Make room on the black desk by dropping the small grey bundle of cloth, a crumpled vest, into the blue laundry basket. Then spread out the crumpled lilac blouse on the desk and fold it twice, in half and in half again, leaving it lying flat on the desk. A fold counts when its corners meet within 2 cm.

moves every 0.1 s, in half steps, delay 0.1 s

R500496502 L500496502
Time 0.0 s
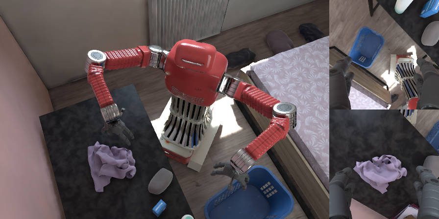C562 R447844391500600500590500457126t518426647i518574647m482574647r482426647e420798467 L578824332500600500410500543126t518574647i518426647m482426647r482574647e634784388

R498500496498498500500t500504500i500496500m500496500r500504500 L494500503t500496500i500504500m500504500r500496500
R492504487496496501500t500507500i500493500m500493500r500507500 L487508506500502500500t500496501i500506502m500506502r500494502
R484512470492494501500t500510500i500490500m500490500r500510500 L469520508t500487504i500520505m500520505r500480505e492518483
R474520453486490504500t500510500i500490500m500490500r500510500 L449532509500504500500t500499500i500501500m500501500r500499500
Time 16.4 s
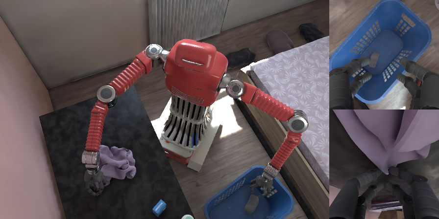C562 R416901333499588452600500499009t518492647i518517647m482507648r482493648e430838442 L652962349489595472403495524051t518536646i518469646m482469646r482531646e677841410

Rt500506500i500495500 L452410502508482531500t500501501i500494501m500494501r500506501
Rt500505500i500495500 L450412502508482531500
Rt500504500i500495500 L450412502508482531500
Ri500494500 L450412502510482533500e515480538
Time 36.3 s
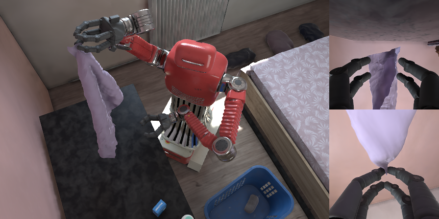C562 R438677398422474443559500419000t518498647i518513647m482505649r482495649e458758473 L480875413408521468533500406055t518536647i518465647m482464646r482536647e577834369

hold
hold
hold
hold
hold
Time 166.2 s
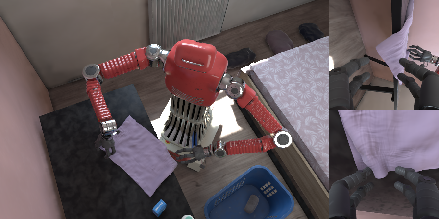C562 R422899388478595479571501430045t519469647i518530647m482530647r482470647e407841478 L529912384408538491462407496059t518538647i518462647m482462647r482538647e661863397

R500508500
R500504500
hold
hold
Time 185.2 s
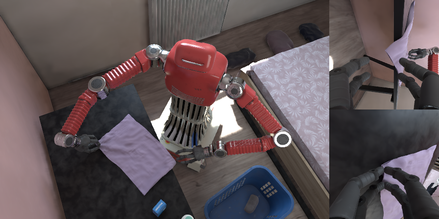C562 R409898397548585522560450562000t518493648i518507648m482505647r482495647e417841458 L529912384408538491462407496059t518538647i518462647m482462647r482538647e661863397

L499482506492506497500
L497470510487510496500e498480488
L496460517481514492500e500474488
L495452521474518489500e498468484
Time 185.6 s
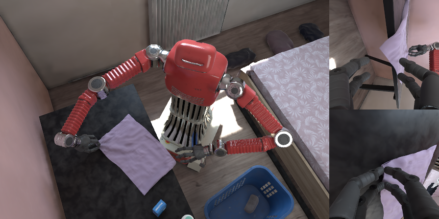C562 R409898397548585522560450562000t518493648i518507648m482505647r482495647e417841458 L529908385408540493460408505059t518538647i518462647m482462647r482538647e661861396

L491446523472520487500
L483450526472522487500
L475456527472522487500
L465462529472522487500
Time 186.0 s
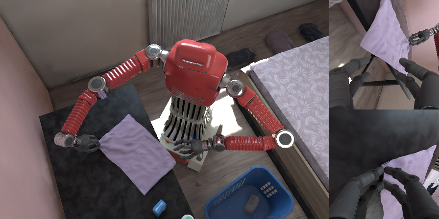C562 R409898397548585522560450562000t518493648i518507648m482505647r482495647e417841458 L526897390412547498455416531059t518538647i518462647m482462647r482538647e660854392

L457470530472520487500
L452474530472520487500
L447476529470522488500
L448476531470522488500e417492450
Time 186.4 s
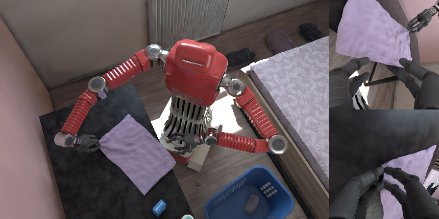C562 R409898397548585522560450562000t518493648i518507648m482505647r482495647e417841458 L515891398417556501455432558059t518538647i518462647m482462647r482538647e644854380

L450476531472520487500
L448476531472520487500
L446476531472522487500
L448476531472520487500
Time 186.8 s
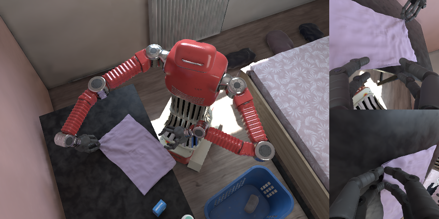C562 R409898397548585522560450562000t518493648i518507648m482505647r482495647e417841458 L505887404422563501459448575059t518538647i518462647m482462647r482538647e629852372

L446478533472520487500e397464471
L442484536472522489500
L434490537470522490500
R502498504 L427500540473522491500
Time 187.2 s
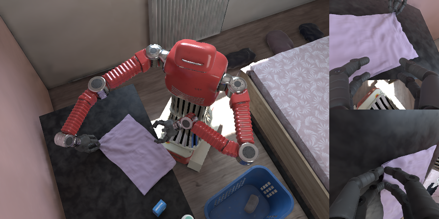C562 R409898397548585522560450562000t518493648i518507648m482505647r482495647e417841458 L491884412429570498470472591059t518538647i518462647m482462647r482538647e600844366

R506500503 L417506545473524493500e378478506
R511502507 L411512548471524496500e377478516
R515502508 L411514546471524496500
R515504508 L409514548471526496500
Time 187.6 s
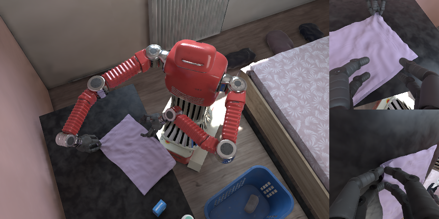C562 R411898398548585522560450562000t518493648i518507648m482505647r482495647e416842461 L472887421432573496488494599059t518538647i518462647m482462647r482538647e573839370

R513508508 L411514548473524495500
R509510505 L415516545475524495500
R504508503 L423516542477522497500
R504504501 L440520534482516498500
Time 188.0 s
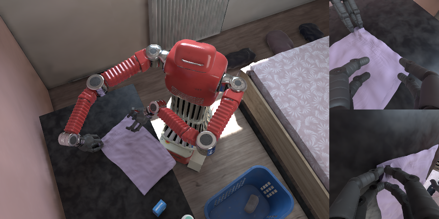C562 R413901399548585522560450562000t518493648i518507648m482505647r482495647e415843462 L453891431433574494506513599059t518538647i518462647m482462647r482538647e552836380

R500502502 L457520524486510500500
Ri500460473 L477520513492506499500
L493520507
L498514502
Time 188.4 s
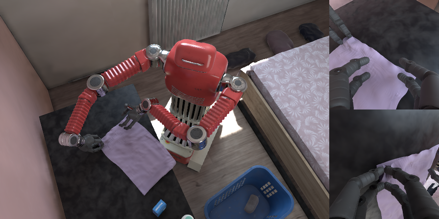C562 R413901399548585522560450562000t518493648i518507648m482505647r482495647e415843462 L447896435434574492511520597059t518538647i518462647m482462647r482538647e545838385

L500508500
hold
hold
hold
R500502502 L500498500
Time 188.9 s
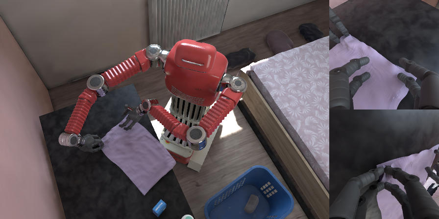C562 R413901399548585522560450562000t518493647i518507648m482505647r482495647e415843462 L447898435433574492511520597059t518538647i518462647m482462647r482538647e545839385

R500504502 L500500500
hold
L500500502
L503500506
L505500509
L507498511r500501500e498494500
L507498511
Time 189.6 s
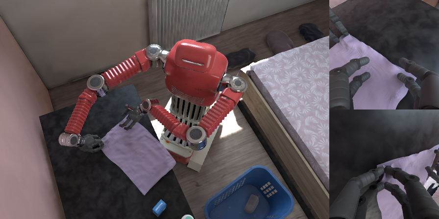C562 R413901399548585522560450562000t518493647i518507648m482505647r482495647e415843462 L448898436434574492511520597059t518538647i518462647m482462647r482536647e545839385

L507498511r500502500
L507498511r500503500
L505498509
L505498509
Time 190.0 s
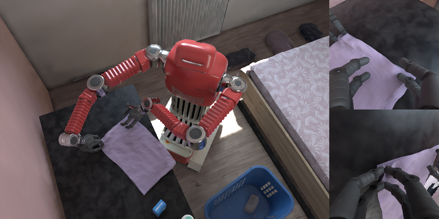C562 R413901399548585522560450562000t518493647i518507648m482505647r482495647e415843462 L449898437434574492511520597059t518538647i518462647m482462647r482537646e545838385

L503498508
Lr500503500
L500498502
hold
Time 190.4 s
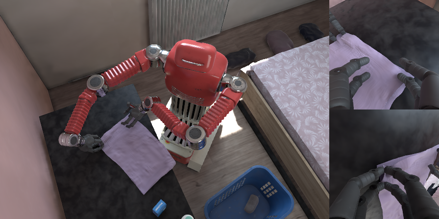C562 R413901399548585522560450562000t518493647i518507648m482505647r482495647e415843462 L450898439434574492511520597059t518538647i518462647m482462647r482538646e545839385

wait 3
L502498504
L505498507
L505498509
L505498509r500502501
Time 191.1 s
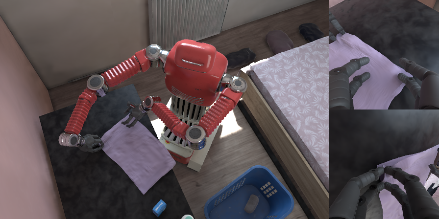C562 R413901399548585522560450562000t518493647i518507648m482505647r482495647e415843462 L451898440434574492511520597059t518538647i518462647m482462647r482538646e545839385

hold
hold
L500496502
hold
L500494500
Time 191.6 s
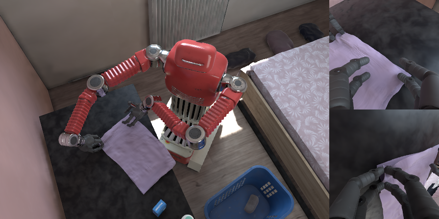C562 R413901399548585522560450562000t518494647i518507648m482505647r482495647e415843462 L451898440434574492511520597059t518538647i518462647m482462647r482538647e544839385

L500490500r500502500
L500482502
L500476502r500499500
L500482500
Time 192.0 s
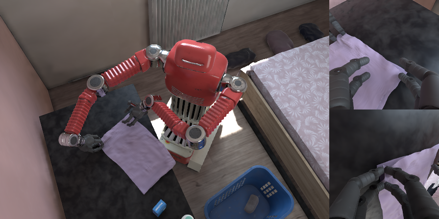C562 R413901399548585522560450562000t518493647i518507648m482505647r482495647e415843462 L451895440434574492511520597059t518538647i518462647m482462647r482540647e544837385

hold
hold
hold
hold
R500502502 L509496495504498501500
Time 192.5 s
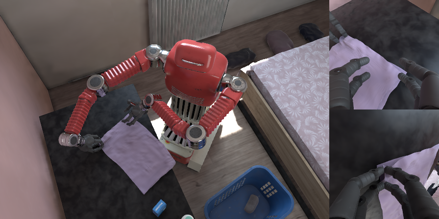C562 R413901399548585522560450562000t518493647i518507648m482505647r482495647e415843462 L451894440434574492511520597059t518538647i518462647m482462647r482539647e545836385

R500500502 L522492485508494501500
R500496500 L541486471512488502500
R496492501 L558482462519484504500
R496490499 L574480450525478505500
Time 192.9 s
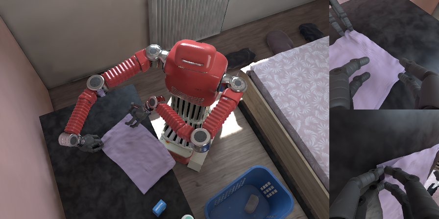C562 R412901399548585522560450562000t518493648i518507648m482505647r482495647e415843462 L459892434433574494503511599059t518538647i518462647m482462647r482539647e554838378

R494490497 L583476443527476505500
R496494497 L585476443527476505500e613510457
R496496499 L585476441529474504500e620508464
L583478443529474504500e623510472
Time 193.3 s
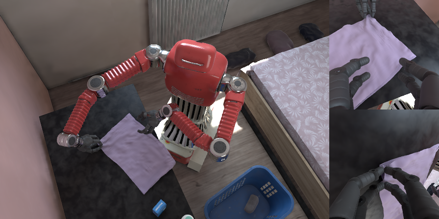C562 R411900398548585522560450562000t518493648i518507648m482505647r482495647e416843460 L478887421431572497484489598059t518538647i518462647m482462647r482539647e579841368

L583480443529476506500e629514483
L576488450529476506500e624522494
L571496455529476508500e618524505
R500498502 L566506461530478510500e615530515
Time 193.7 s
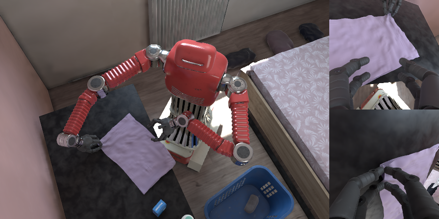C562 R411900398548585522560450562000t518493648i518507648m482505647r482495647e416843460 L494884410428569499467466588059t518538647i518462647m482462647r482539647e607845366

L558514468530478512500e608532522
L555516473528478513500
L553518473528478513500
L555520471530478512500
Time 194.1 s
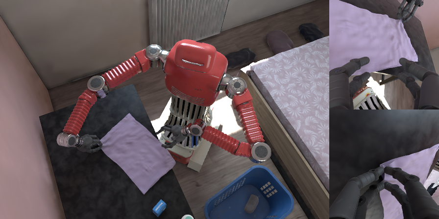C562 R411900398548585522560450562000t518493648i518507648m482505647r482495647e416843460 L507888403421562501458445572059t518538647i518462647m482462647r482539647e630852373

L553520473528480513500
L555520473528478515500
L555520473530478514500
L551520473530478512500
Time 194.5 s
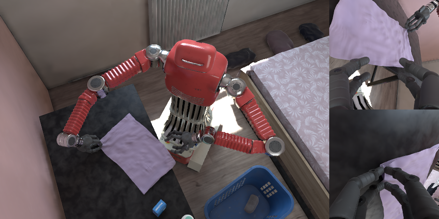C562 R411900398548585522560450562000t518493648i518507648m482505647r482495647e416843460 L518893396415553501454427550059t518538647i518462647m482462647r482539647e649855383

L545524474530478512500
L533530474528478513500
L523536473528478513500
L509544475528480513500
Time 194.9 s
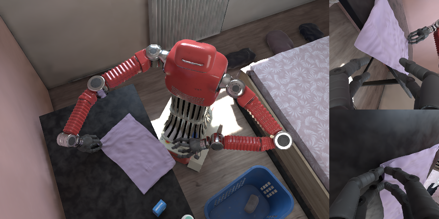C562 R411900398548585522560450562000t518493648i518507648m482505647r482495647e416843460 L526900390411545497455414524059t518538647i518462647m482462647r482539647e659856392

L497548474528480513500
L489544475526480511500
L483538478521484509500
L480526482513488506500
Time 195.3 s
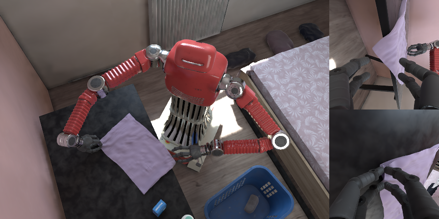C562 R411900398548585522560450562000t518493648i518507648m482505647r482495647e416843460 L524909385408540494460408503059t518538647i518462647m482462647r482539647e658864394

L478514485507492505500
L483506490
L487500494
hold
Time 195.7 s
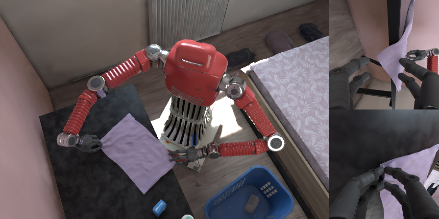C562 R411900398548585522560450562000t518493648i518507648m482505647r482495647e416843460 L519912382408537491463407496059t518538647i518462647m482462647r482539647e654872395

hold
hold
R500496502t500525485i500465477m500469478r500531479 L496494501
R500494502t500508493i500484490m500488491r500512491 L490492497
R500492500t500488499i500509498m500512499r500488499 L485492496
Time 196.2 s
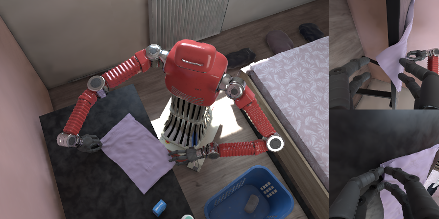C562 R411900398548585522560450562000t518493648i518507648m482505647r482495647e416843460 L518911381408537491463407497059t518538647i518462647m482462647r482539647e652872394

Rt500482499i500519499m500521500r500479500 L483492496
R500494500t501480500i500523500 L484494498
R496492499t500489500i500515501 L486494498
R496488497t500497500i500505500 L492494499
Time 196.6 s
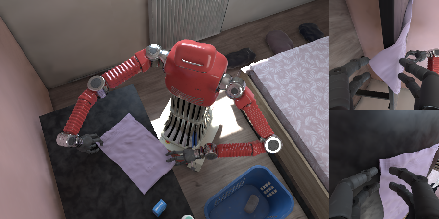C562 R411899398548585522560450562034t518474646i518524646m482523646r482477646e416842459 L515911380408537491463407497059t518538647i518462647m482462647r482539647e649874393

R496484497 L496496499
R496480497
R496480497
R498486498
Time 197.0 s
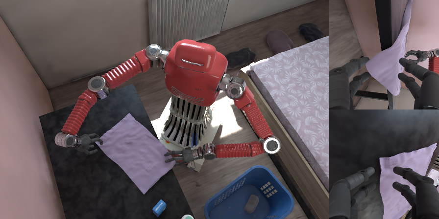C562 R410896397548585522560450562037t518473646i518526646m482526647r482474646e417841457 L514910380408537491463407497059t518538647i518462647m482462647r482539647e649874392

R500492500
hold
hold
R500496502500504500500t500503500i500498500m500497500r500503500 L502494502t500496500i500504500m500504500r500496500
R500496502498508502500t500506500i500494500m500495500r500505500 L504492503t500495500i500505500m500505500r500495500
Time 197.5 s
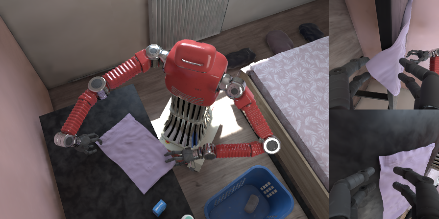C562 R409895396548585522560450562037t518473646i518526646m482526647r482474646e418840457 L514910380408537491463407497059t518538647i518462647m482462647r482539647e649874392

R499496504499516504500t500504500i500491500e482492529 L504490503t500495500i500505500m500505500r500495500
R499494504499524506500t500504500i500496500m500495500r500505500 L504490503t500495500i500505500m500506500r500494500
R497494504497530508500t500504500i500496500m500495500r500505500 L504490503t500495500i500505500m500506500r500494500
R499494504497532508500i500497500 L504490503t500495500i500505500m500506499r500494499
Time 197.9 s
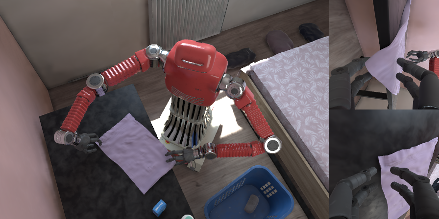C562 R409895396548587516569452555025t518479646i518520646m482521647r482479646e414839462 L515909380408537491463407497049t518532647i518467647m482467647r482534647e650873392

R499492504497534508500i500495499m500495499r500504499 L504490503t500495500i500505500m500506499r500494499
R499492504495536511500t500509497i500486495m500486495r500514495 L506490503t500494500i500505500m500506500r500494500
R499494506495534511500t500499500i500501500m500499500r500501500 L507492505t500495500i500505500m500505500r500495500
R499494506497534508500t500504499i500495499m500494498r500506498 L507492505t500494500i500505500m500505500r500495500
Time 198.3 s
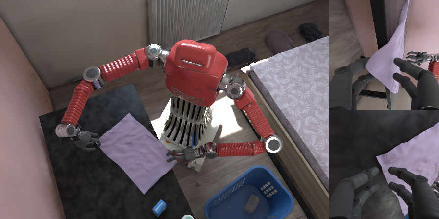C562 R408894397542591500585460534009t518486645i518511644m482511644r482489644e408839477 L516907381408537491463407497035t518525647i518474647m482475647r482526647e651872393

R499494504497536508500t500497502i500507503m500507503r500493503 L506490503t500495500i500505500m500505500r500494500
R499494504497536508500i500504502m500505502r500495502 L506490503t500495500i500505500m500505500r500495500
R499494504497534508500 L507492505t500495500i500505500m500505500r500495500
R499496504497534508500e490488536 L509492505t500495500i500505500m500505500r500494500
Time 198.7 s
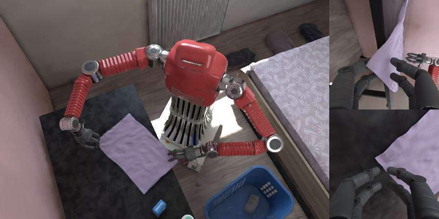C562 R408894397535593489593466513015t518484646i518515646m482514646r482485646e405838484 L517906381408537491463407497024t518519647i518479647m482480647r482520647e652871393

R499498506497534510500 Lt500495500i500505500m500505500r500495500
R499498508497534510500 L504494503t500495500i500505500m500505500r500495500
R501502508497534510500 Lt500495500i500505500m500505500r500494500
R501502506495534509500 L502494504t500495500i500505500m500505500r500494500
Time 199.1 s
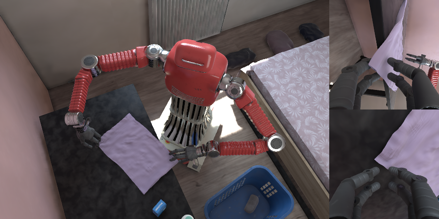C562 R407894398524595480596473489017t518483647i518517647m482516647r482483647e404836491 L518905382408537491463407497012t518513647i518484647m482486647r482515647e653870394

R501502506495534509500 L504494503t500495500i500506500m500505500r500494500
R499502508497536510500 Lt500495500i500506500m500505500r500494500
R499502508497534510500 L504496501t500495500i500506500m500505500r500494500
R501502506497534508500 L504494501t500494500i500506500m500506500r500494500
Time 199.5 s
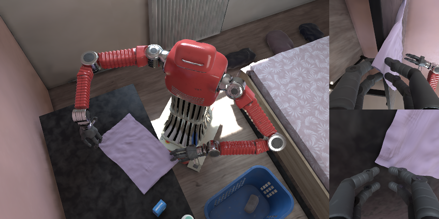C562 R407895399510596472591480464017t518483647i518517647m482516647r482483647e403836497 L519905382408537491463407497001t518507647i518490647m482491647r482508647e654870394

R501504508497536508500 Lt500493499i500508499m500507499r500492499
R501502508497534508500 Lt500497498i500504498m500509498
R501502506497530508500 L500498502t500490495i500513494m500513494r500487494
R501502504499526508500e500494500 Lt500480489i500527485m500527485r500473484
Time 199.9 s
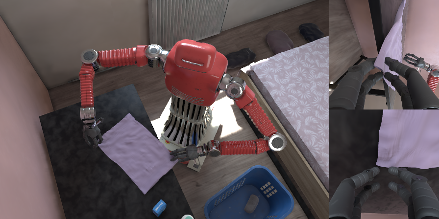C562 R406896400495595469579485440017t518483647i518517647m482517647r482483647e402836500 L519904382408537491463407497000t518507648i518491648m482491649r482508649e655869394

R501500504499518506500 Lt500471483i500538475m500538474r500461473
R500498502499512504500 Lt500469481i500541472m500541471r500459470
hold
Lm500540472r500459471
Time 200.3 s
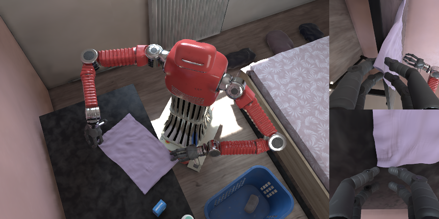C562 R406897400487594470571488431017t518483647i518517647m482517647r482483647e403835500 L519905382408537491463407497000t518505648i518491648m482492648r482507649e655869394

hold
hold
R502506502
R504514499
R504516499
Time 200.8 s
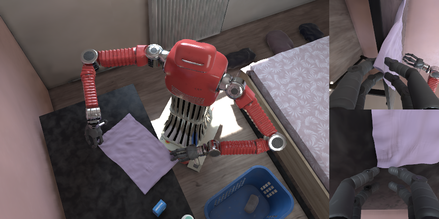C562 R406898401487594470571488431017t518483647i518517647m482517647r482483647e403836500 L519905382408537491463407497000t518505648i518491648m482492648r482507649e655869394

R502512500
R500506500
R500504500
R504500499
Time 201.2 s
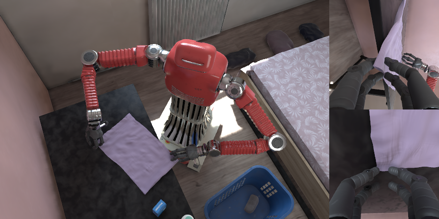C562 R406901400487594470571488431017t518483647i518517647m482517647r482483647e403837499 L519905382408537491463407497000t518505648i518491648m482492648r482507649e655869394

R508498497
R509500493
R509498493t500499500
R507498495
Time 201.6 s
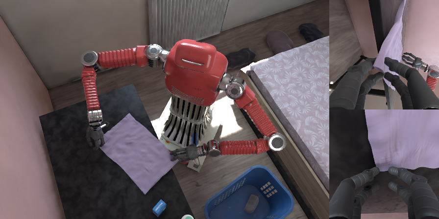C562 R408901399487594470571488431017t518483647i518517647m482517647r482483647e403837498 L519905382408537491463407497000t518505648i518491648m482492648r482507649e655869394

R507498493
R505498495
Rt501500500
hold
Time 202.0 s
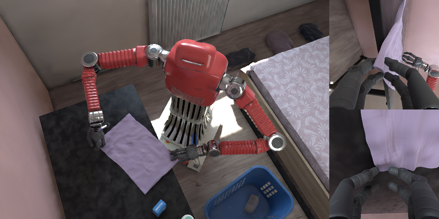C562 R409901398487594470571488431018t519483646i518517647m482517647r482483647e403837496 L519905382408537491463407497000t518505648i518491648m482492648r482507649e655869394

hold
R502494502t500496500i500504500m500504500r500496500
R502486502t500491500i500507500m500508500r500493500
R504476498t500490500i500509500m500509500r500491500
R509468491t500494500
R525466479500500502500t500499500
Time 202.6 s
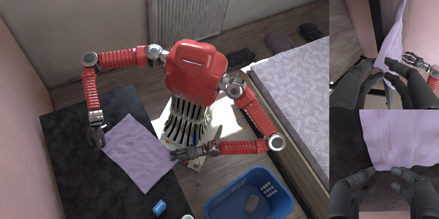C562 R410897397487594470571488431035t519473646i518525647m482525647r482475647e403836495 L519905382408537491463407497000t518505648i518491648m482492648r482507649e655869394

R542468466501500504500e506484457
R560472450501502504500
R573476438501502506500
R578482433501500506500
